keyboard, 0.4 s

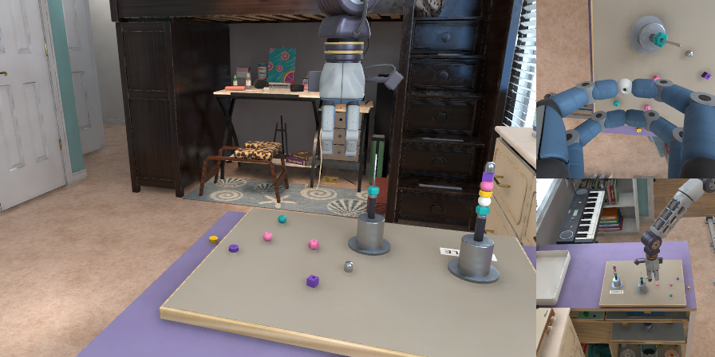R 116 176 685, 0 100 0, -16 0 -99, 10, tips 18 -14 130, 18 13 130, -18 5 130, -18 -6 130. Base. Camera 334, 0 30 95, 100 0 0

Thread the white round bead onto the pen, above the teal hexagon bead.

> d20 r21 s40 e2 x10
